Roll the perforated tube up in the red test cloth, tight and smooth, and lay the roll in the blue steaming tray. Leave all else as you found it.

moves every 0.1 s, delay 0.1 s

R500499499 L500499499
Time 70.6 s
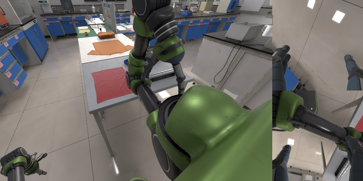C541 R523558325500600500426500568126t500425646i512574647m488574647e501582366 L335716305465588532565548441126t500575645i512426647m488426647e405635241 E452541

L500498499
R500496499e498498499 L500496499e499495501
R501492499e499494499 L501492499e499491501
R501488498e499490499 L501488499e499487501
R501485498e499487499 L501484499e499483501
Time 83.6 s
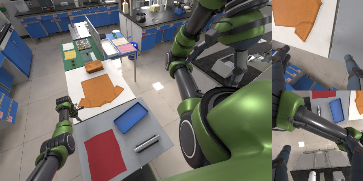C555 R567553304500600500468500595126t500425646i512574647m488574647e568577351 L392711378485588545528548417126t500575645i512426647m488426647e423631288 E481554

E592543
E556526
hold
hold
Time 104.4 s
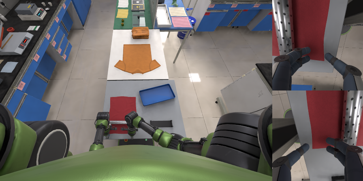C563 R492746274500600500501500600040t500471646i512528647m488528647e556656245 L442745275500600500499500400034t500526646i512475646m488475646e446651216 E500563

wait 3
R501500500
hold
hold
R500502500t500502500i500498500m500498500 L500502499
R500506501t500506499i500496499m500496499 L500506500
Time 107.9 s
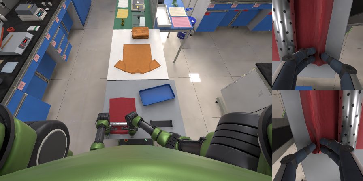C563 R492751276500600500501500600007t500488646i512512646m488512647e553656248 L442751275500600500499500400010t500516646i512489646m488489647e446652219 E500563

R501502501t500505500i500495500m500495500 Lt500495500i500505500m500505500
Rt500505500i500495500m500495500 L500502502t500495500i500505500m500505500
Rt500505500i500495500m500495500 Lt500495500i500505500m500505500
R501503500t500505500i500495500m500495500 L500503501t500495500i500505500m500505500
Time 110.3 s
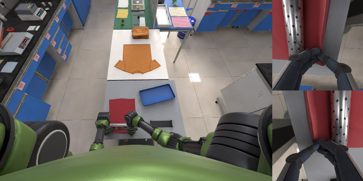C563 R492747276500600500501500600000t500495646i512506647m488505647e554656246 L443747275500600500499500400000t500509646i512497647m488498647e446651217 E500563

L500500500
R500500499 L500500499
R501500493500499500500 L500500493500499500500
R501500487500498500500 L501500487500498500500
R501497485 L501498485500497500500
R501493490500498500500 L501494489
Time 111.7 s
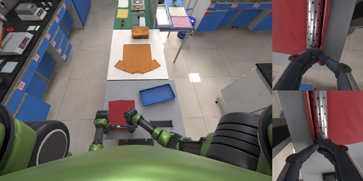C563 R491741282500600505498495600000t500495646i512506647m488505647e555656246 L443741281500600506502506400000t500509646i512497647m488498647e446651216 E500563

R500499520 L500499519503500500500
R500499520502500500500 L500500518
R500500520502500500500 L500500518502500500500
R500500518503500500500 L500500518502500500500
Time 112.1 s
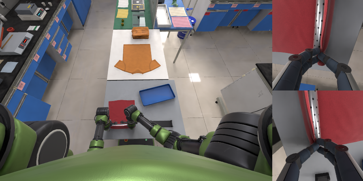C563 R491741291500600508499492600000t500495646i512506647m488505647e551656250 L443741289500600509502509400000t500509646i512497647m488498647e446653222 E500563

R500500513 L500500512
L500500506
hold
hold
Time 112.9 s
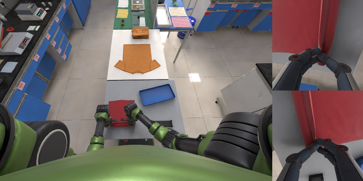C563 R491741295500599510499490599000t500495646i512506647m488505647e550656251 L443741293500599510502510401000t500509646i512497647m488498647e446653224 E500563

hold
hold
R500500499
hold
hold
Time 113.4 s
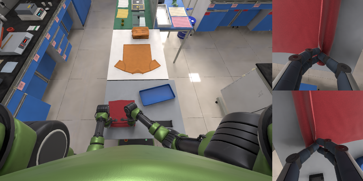C563 R491741295500599510499490599000t500495646i512506647m488505647e550656251 L443741293500599510502510401000t500509646i512497647m488498647e446653224 E500563

R500500501 L500500501
R500499504t500508495i500493496m500494496 L500500503t500491495i500505496m500505496
R500499508t500495498i500505498m500506498 L500499507t500503498i500493499m500493499
R500498511t500486499i500512499m500513499 L500498511t500511500i500485500m500485500
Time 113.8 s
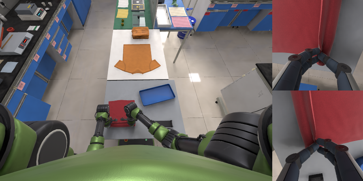C563 R491741296500599510499490599000t500494646i512506647m488505647e550656251 L443741293500599510502510401000t500508646i512497647m488497647e446653224 E500563

R500497514502500500500t500485500i500514500m500515500 L500496515502500500500t500513500i500484500m500484500
R502493517504500500500m500510501 L500494516505500501500t500509501
R510486520508500500500t500496501i500505501 L502491511509500501500i500495500m500495500
R521479523512500500500 L504488505513500501500
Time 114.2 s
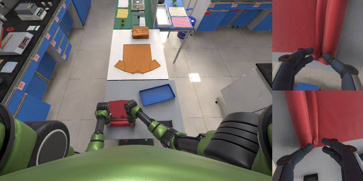C563 R492739302500599515499485599022t500480645i512519646m488519646e549655252 L443740299499599515502515401022t500520646i512481646m488481646e446654226 E500563

R536480526515500500500 L506486500517500500500
R548485528517500501500 L508484498520500500500
R555492529518500500500i500499500 L511486497521500500500
R557497529517500500500 L515489496522500501500
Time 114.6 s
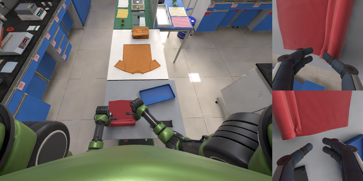C563 R504734311499595530499470595023t500480646i512520647m488519646e555656246 L445735300499594533502533406022t500520646i512481646m488481646e445651218 E500563

R552499526515500500500 L520495494522500501500
R543500522513500500500 L525500491522500501500
R527500513 L528503489521500500500
R513500506 L529505488521501500500
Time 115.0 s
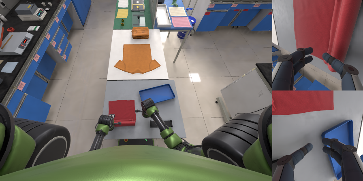C563 R522733321499588547499453588022t500480646i512519647m488519646e560655236 L453733298497581559501559419022t500520646i512481646m488481646e433645203 E500563

L527505488520501500500
L525505490518501500500
L524504490516500499500
L523504492515500499500
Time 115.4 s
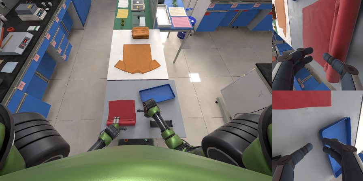C563 R523733322499588548499452588022t500480646i512519647m488519646e561655236 L462735295497565576500576435022t500520646i512481646m488481646e410642212 E500563

L520503493513500499500
L513502495
hold
L501500498501500500500
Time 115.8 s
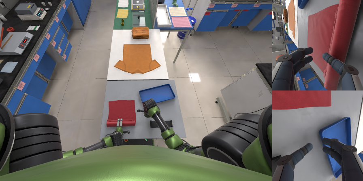C563 R523733321499588547499452588022t500480646i512519647m488519646e561655235 L467736293498556583501583444022t500520646i512481646m488481646e402643226 E500563

hold
hold
hold
hold
L500499500
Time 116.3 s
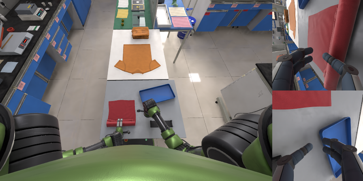C563 R523733322499588548499452588022t500480646i512519647m488519646e561655236 L467736293498556583501583444022t500520646i512481646m488481646e402643227 E500563

Re501505499 Le497504498
R500499500e501510498 Le496507497
Re502514497 Le494510497
Re502516497 Le493512496
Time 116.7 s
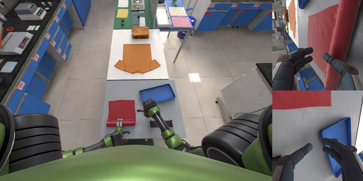C563 R523731322499588548499452588022t500480646i512519647m488519646e561656235 L467733293498556583501583444022t500520646i512481646m488481646e401643226 E500563

Re502519496 Le492514496
Re502522497 Le491516496
Re502523497 Le491518496
Re501524497 Le491518496
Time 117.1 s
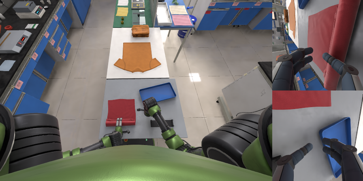C563 R523725322499588548499452588022t500480646i512519647m488519646e561655234 L467728293498556583501583444022t500520646i512481646m488481646e399641225 E500563

Re501525498 Le492519497
Re501525498 Le492519497
Re501525499 Le492519497
Re500525499 Le493519497
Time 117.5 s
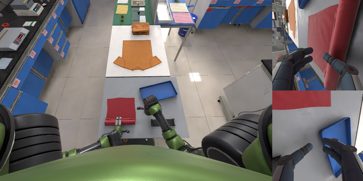C563 R523715322499588548499452588022t500480646i512519647m488519646e562656233 L467718293498556583501583444022t500520646i512481646m488481646e396640223 E500563

Re500525500 Le493520497
Re500523501 Le494518498
Re500520501 Le495516498
Re500516501 Le496513499
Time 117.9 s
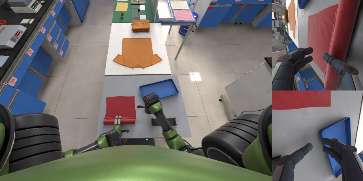C563 R523707322499588548499452588022t500480646i512519647m488519646e562656234 L467709293498556583501583444022t500520646i512481646m488481646e394638222 E500563

R501501499e500512501 Le497510499
Re500509500
hold
hold
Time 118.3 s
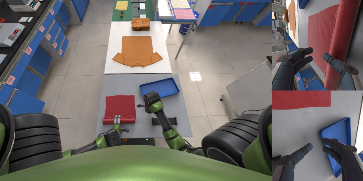C563 R523703321499588548499452588022t500480646i512519647m488519646e561655234 L467705293498556583501583444022t500520646i512481646m488481646e393636222 E500563

R500500500
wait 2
Lt500498500i500501501m500500501
Lt500488501i500502503m500502503
Lt500467499i500503507m500503507
Lt500450489i500509507m500509507
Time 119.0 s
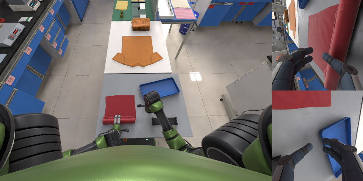C563 R523702322499588548499452588022t500480646i512519647m488519646e561655234 L467705293498556583501583444015t500513647i512481649m488481649e393636222 E500563

Lt500454483i500509505m500509505
Lt500471485
Lt500478485
Lt500480486i500511499m500511499
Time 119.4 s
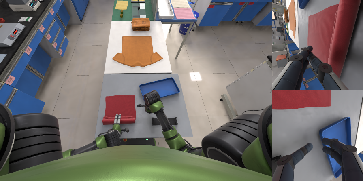C563 R523702322499588548499452588022t500480646i512519647m488519646e561655234 L467705293498556583501583444000t500480644i512478657m488478657e393636222 E500563

Lt500481486i500511499
L501505499m500510499
L501517498t500483486i500511499m500509499
L501528497500499500500t500483486i500512499m500509499
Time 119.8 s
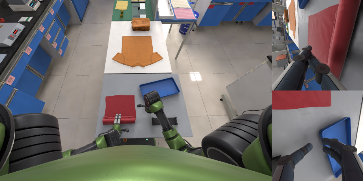C563 R523702322499588548499452588022t500480646i512519647m488519646e561655234 L467706293498556583501583444000t500479644i512477658m488476658e393637223 E500563

L500533497t500482485i500510499m500509499
L500531497i500511499m500508499
L500525498t500480482
L499517501t500482484
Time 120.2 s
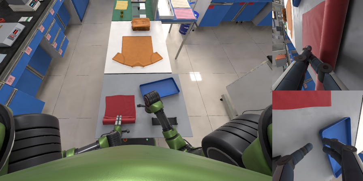C563 R523702322499588548499452588022t500480646i512519647m488519646e561655234 L467715293497556583502583444000t500479643i512476658m488476658e395638225 E500563

L499510506t500483486m500510499
L498509515t500484486i500512499
L498509527t500482486
L497508537t500482485i500513499m500517498
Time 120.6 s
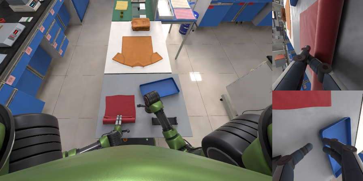C563 R523703322499588548499452588022t500480646i512519647m488519646e561655235 L467718296498556583502583444000t500473639i512473658m488472658e400640220 E500563

L497508543t500481484i500513499
L496507546500499501500t500479481
L496507547t500478481m500517498
L495507547t500477480m500517498
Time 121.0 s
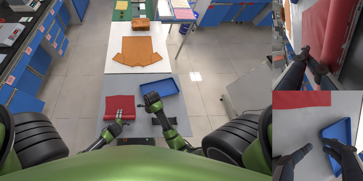C563 R523702322499588548499452588022t500480646i512519647m488519646e561655235 L467718308498557582502582443000t500473640i512472658m488473658e413643212 E500563

L495506545
L496505539
L496504529
L497502519t500477479
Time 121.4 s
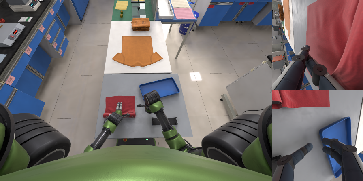C563 R523702322499588548499452588022t500480646i512519647m488519646e561655234 L466719323497558582502582442000t500472640i512472658m488472658e428649215 E500563

L499498510t500476479
L500493504t500476478
L500486502
L500484497t500482485
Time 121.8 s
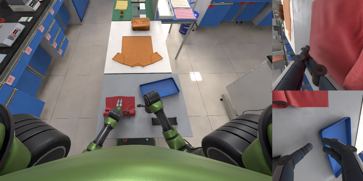C563 R523702321499588548499452588022t500480646i512519647m488519646e561655234 L466719328497557582502582443000t500472640i512472658m488472658e431650217 E500563

L501489487t500487490
L501495474t500488491
L501499463t500489492i500513498m500517497
L501500460i500513497m500516497
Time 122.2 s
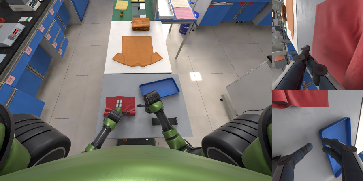C563 R523702321499588548499452588022t500480646i512519647m488519646e561655234 L466715324497556583502583444000t500474641i512473658m488473658e428649214 E500563

L501500463t500488492i500513496m500513497
L501500472i500511496m500513497
L501500484i500508498m500514498
Li500509499m500516498
